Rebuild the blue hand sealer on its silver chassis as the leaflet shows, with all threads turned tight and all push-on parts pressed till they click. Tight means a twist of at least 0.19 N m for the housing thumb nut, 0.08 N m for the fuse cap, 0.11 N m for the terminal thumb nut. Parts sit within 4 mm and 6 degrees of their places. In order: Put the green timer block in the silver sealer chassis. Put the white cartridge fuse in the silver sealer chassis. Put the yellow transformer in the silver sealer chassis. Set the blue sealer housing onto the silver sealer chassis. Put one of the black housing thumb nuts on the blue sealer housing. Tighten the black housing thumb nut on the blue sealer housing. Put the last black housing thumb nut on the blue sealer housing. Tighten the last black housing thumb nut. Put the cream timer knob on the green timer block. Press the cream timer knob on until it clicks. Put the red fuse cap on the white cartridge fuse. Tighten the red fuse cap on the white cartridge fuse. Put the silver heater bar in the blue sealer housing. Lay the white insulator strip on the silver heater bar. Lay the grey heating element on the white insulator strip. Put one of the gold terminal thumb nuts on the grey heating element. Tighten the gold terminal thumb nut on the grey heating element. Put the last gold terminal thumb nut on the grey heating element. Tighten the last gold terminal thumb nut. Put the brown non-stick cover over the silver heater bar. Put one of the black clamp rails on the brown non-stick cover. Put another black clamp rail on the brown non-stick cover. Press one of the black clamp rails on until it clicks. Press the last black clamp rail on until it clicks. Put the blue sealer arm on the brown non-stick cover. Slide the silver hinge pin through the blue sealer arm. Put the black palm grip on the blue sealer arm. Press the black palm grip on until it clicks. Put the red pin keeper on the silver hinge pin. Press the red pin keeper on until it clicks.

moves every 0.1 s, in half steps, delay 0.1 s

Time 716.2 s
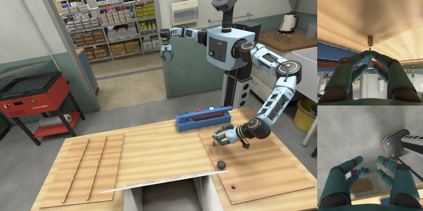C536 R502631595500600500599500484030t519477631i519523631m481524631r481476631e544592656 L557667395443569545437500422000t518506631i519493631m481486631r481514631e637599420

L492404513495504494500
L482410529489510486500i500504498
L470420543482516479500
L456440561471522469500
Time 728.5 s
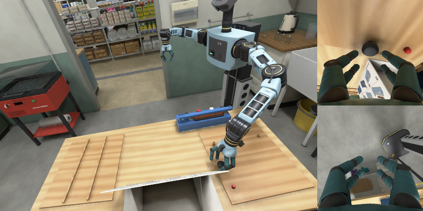C536 R502631595500600500599500484030t519477631i519523631m481524631r481476631e544592656 L550677363468594488536500407051t518534631i519466631m481466631r481534631e621600418

hold
hold
L501500502
hold
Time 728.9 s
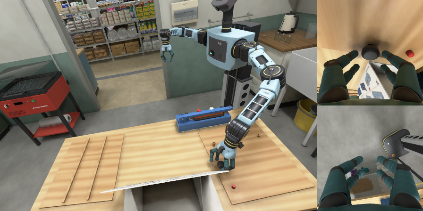C536 R502631595500600500599500484030t519477631i519523631m481524631r481476631e544592656 L550680363468594488536500407051t518534631i519466631m481466631r481534631e620601419

hold
Lt500494500i500506500m500506500r500494500
Lt500488500i500512500m500512500r500488500
Lt500487500i500512500m500512500r500488500
Lt500487500i500512500m500512500r500488500
